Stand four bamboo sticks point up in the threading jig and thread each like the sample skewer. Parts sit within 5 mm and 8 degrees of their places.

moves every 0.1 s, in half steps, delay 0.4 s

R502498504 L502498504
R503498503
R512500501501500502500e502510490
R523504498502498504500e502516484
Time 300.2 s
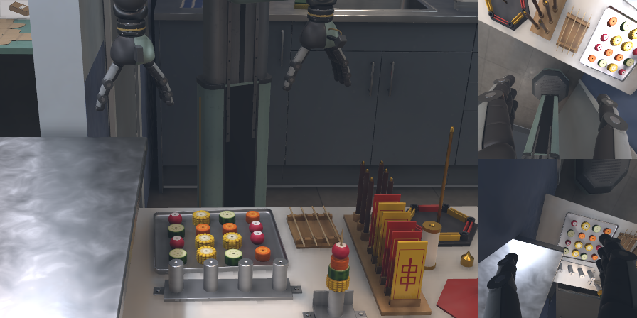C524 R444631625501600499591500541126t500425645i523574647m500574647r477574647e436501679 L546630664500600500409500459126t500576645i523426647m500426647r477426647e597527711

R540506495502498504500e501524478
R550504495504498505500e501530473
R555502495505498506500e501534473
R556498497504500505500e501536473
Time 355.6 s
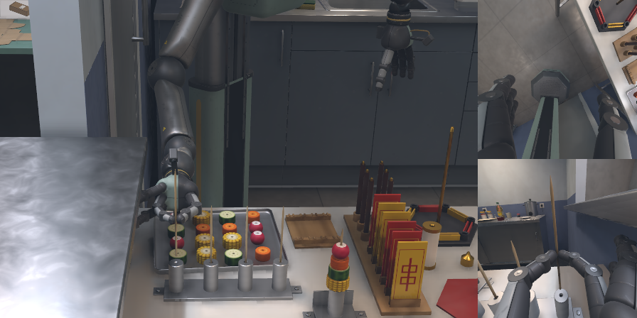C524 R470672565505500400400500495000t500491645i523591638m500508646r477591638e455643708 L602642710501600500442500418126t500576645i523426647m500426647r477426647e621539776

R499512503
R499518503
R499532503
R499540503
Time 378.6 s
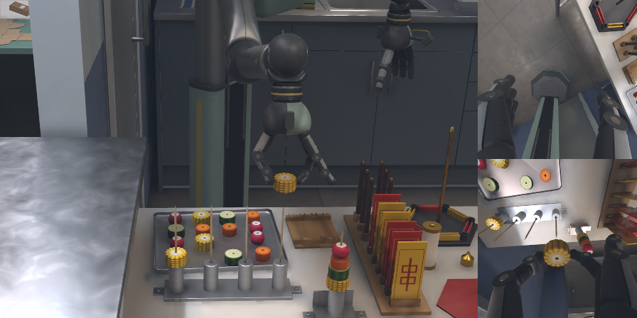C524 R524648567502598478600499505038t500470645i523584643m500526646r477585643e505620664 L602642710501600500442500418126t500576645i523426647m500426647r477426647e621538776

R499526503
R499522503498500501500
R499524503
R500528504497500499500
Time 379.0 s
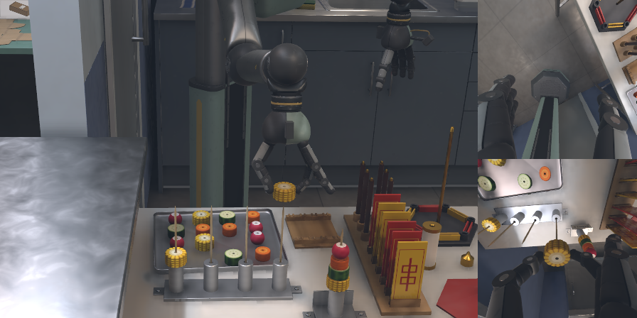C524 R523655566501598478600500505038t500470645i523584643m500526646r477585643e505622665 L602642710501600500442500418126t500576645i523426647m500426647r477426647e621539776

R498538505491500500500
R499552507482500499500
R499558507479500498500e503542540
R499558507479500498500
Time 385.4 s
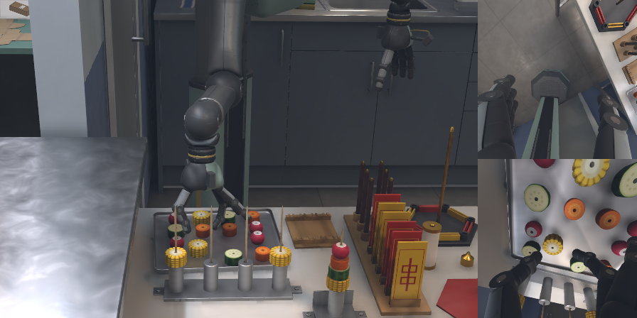C524 R482696603502599486583506555048t500466645i523602629m500532647r477602629e492649700 L602642710501600500442500418126t500576645i523426647m500426647r477426647e621539776

R494498496504450498500
R494498496503452497500
R496496495502456495500
R497496497503460497500
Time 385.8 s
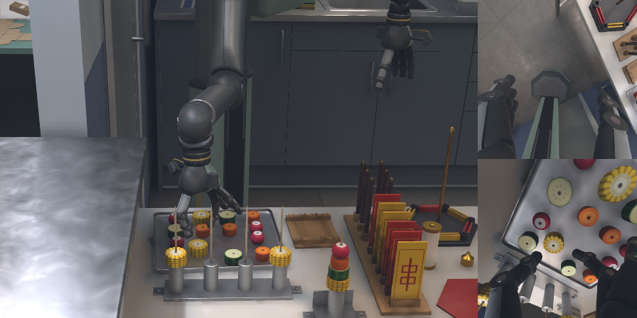C524 R481696601507599491558503582048t500466645i523602629m500532647r477602629e493647694 L602642710501600500442500418126t500576645i523426647m500426647r477426647e621539776

R497496497501468497500
R497498499499478498500
R498498501499488498500
R499496503
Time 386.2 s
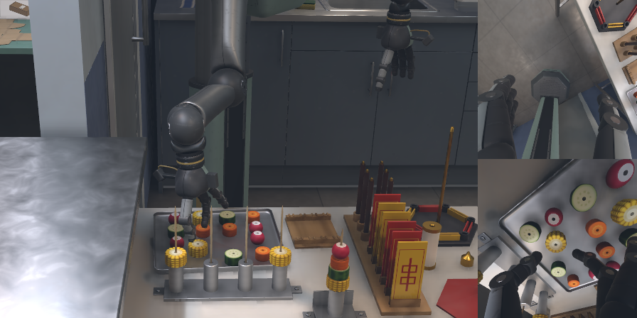C524 R480696600512599496530500595048t500466645i523602629m500532647r477602629e493643688 L602642710501600500442500418126t500576645i523426647m500426647r477426647e621539776

hold
hold
hold
hold
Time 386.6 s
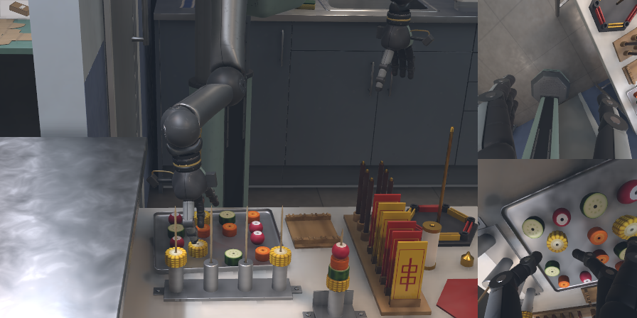C524 R480696600514599498516500599048t500466645i523602629m500532647r477602629e493642686 L602642710501600500442500418126t500576645i523426647m500426647r477426647e621539776

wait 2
R499508503
R500520504500498500500e483496492
R502530504
R501532502t500502500m500498500
R499528503t500505500m500495500
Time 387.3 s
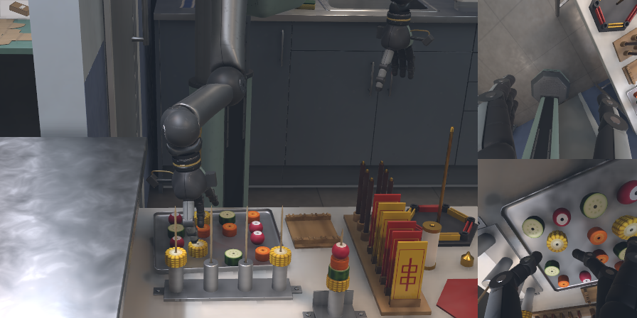C524 R480698600514599498516499599048t500466645i523602629m500532647r477602629e493642686 L602642710501600500442500418126t500576645i523426647m500426647r477426647e621539776

R499520503
R499510503t500505500m500495500
R499502503t500505500m500495500
Rt500501500m500498500
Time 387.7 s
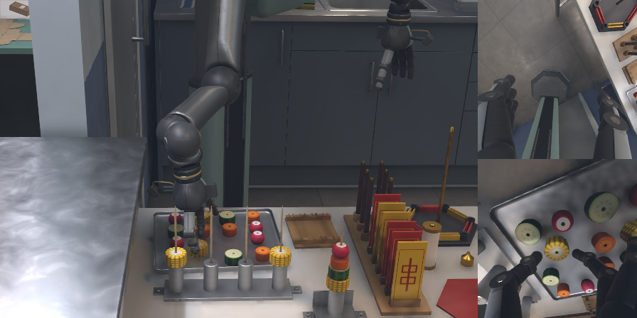C524 R480705600514599499515499599043t500468645i523602629m500529647r477602629e489642686 L602642710501600500442500418126t500576645i523426647m500426647r477426647e621539776

Rt500503499i500498502m500494498r500498502
Rt500507498i500494505m500488497r500494505
Rt500509498m500487496r500494505
Ri500494505r500494505
Rt500509498i500494505m500487497r500494505
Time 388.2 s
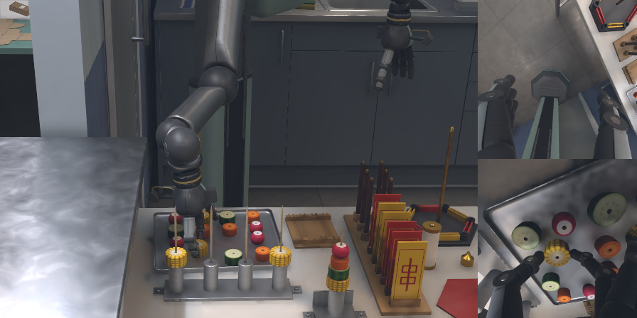C524 R480706600514599498515499599038t500471645i523602630m500527646r477602630e488642686 L602642710501600500442500418126t500576645i523426647m500426647r477426647e621539776

Ri500493505r500493505
R500488504500502500500i500493505r500493505
R500474504500504500500i500493504r500494504
R502450499500510500500i500493504r500494504
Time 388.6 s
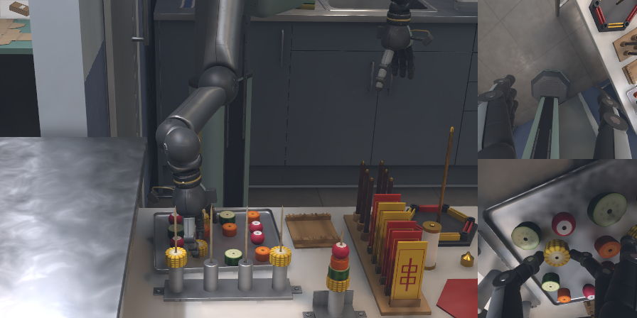C524 R480706600514599498515499599037t500471645i523595635m500526646r477595635e488642686 L602642710501600500442500418126t500576645i523426647m500426647r477426647e621539776

R506430493500514500500
R516414482501520502500i500494503
R524408471501526502500
R534406458500528500500i500495502
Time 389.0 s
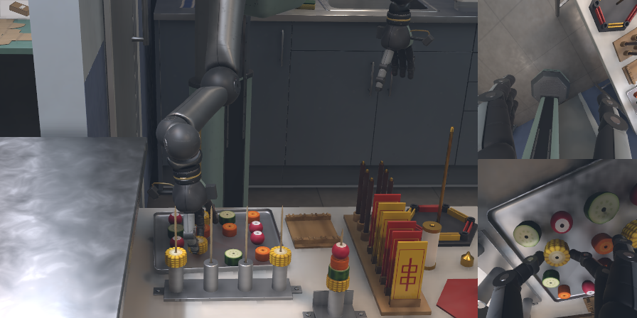C524 R480698599514599498521499598037t500471645i523586641m500526646r477587641e491642686 L602642710501600500442500418126t500576645i523426647m500426647r477426647e621539776

R542408446500530500500
R547410439500530500500i500497501r500501499
R549414439500530500500
R550414436500530500500r500500499
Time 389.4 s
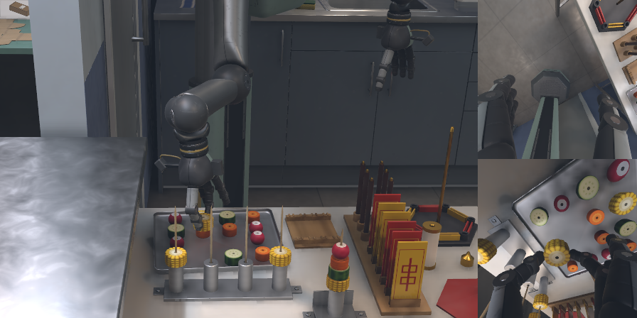C524 R487679591513599496539499592037t500471645i523580644m500526646r477585643e497638680 L602642710501600500442500418126t500576645i523426647m500426647r477426647e621539776

R550416436497530499500r500498501
R546424442497528499500r500496502
R540432452499524498500r500495502
R527450466499516498500
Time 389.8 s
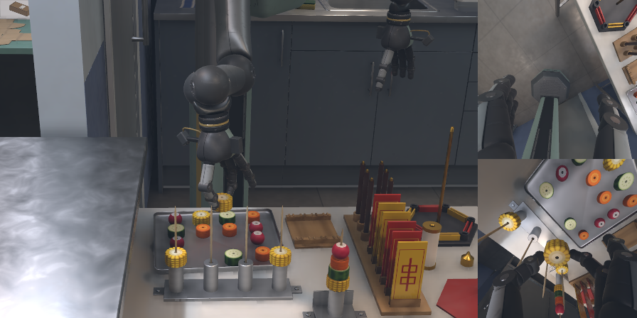C524 R497661577510599494559499581037t500471645i523578645m500526646r477585642e498627668 L602642710501600500442500418126t500576645i523426647m500426647r477426647e621539776

R517466479497510499500r500497501
R509482491497506499500
R505490498
hold
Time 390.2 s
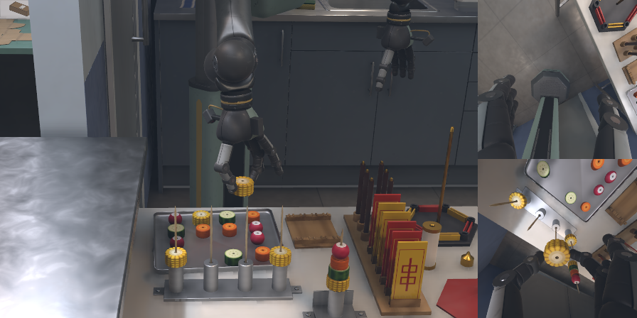C524 R505649567510599492571499571037t500471645i523578645m500526646r477580644e499614659 L602642710501600500442500418126t500576645i523426647m500426647r477426647e621539776

R500496504
hold
hold
hold
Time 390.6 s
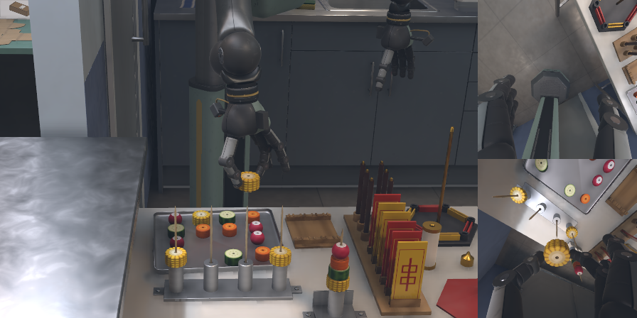C524 R506647565510599491573499569037t500471645i523578645m500526646r477579644e499612658 L602642710501600500442500418126t500576645i523426647m500426647r477426647e622538776

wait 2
R500512504
R500528504
R500534504
R499534503
R499530503
R498524505
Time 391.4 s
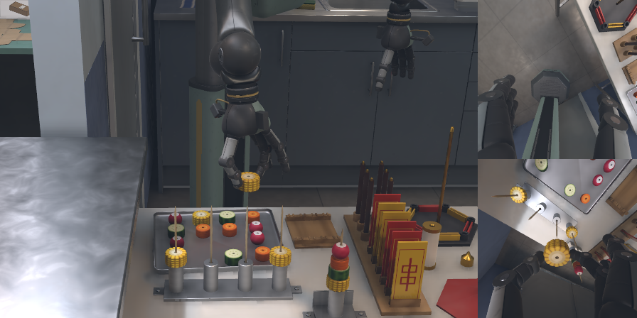C524 R506650565510599491573499569037t500471645i523578645m500526646r477579644e499613659 L602642710501600500442500418126t500576645i523426647m500426647r477426647e622539776

R500522504
R500528504497500497500
R498540505492500493500
R497552508486500489500
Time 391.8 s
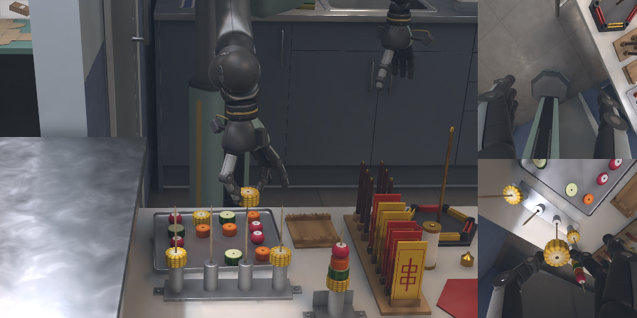C524 R506658565510599491573499569037t500471645i523578645m500526646r477579644e498615660 L602642710501600500442500418126t500576645i523426647m500426647r477426647e622539776

R497556508483500486500
R499556507485500485500
R498556505485500485500
R498558505485500485500
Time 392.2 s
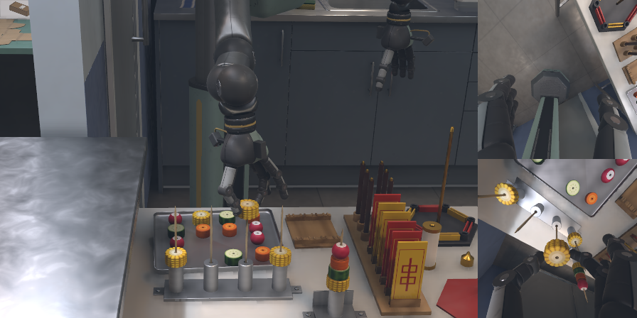C524 R506667566515598485573500569037t500471645i523578645m500526646r477579644e498621664 L602642710501600500442500418126t500576645i523426647m500426647r477426647e622539776

R498558505486500489500e501524522
R498556505492500493500e499514513
R500538504497500497500
R499518503
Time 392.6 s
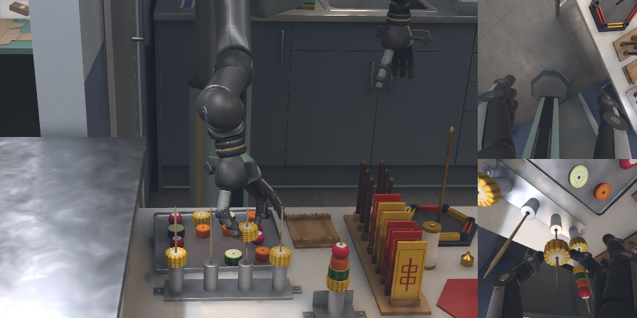C524 R506680566525593474573499569037t500471645i523578645m500526646r477579644e498629670 L602642710501600500442500418126t500576645i523426647m500426647r477426647e622539776

hold
hold
R500500504
hold
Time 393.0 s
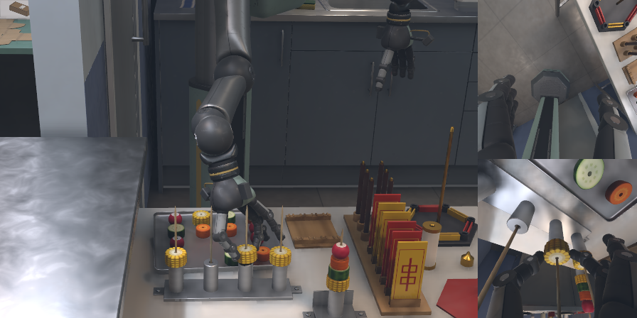C524 R506689566528591471573499569037t500471645i523578645m500526646r477579644e498631672 L602642710501600500442500418126t500576645i523426647m500426647r477426647e621539776

Rt500507498m500490497
Rt500502499m500497499
Rt500499500m500501500
hold
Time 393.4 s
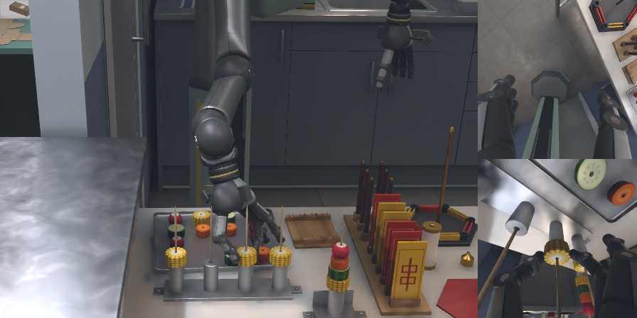C524 R505689566528591471573500569037t500471645i523578645m500526646r477579644e497631672 L602642710501600500442500418126t500576645i523426647m500426647r477426647e621539776

Rt500499500
R501494502t500499500m500501500
R501490502497500499500t500497500i500502499m500503500r500502499
R499476503t500495500m500505500
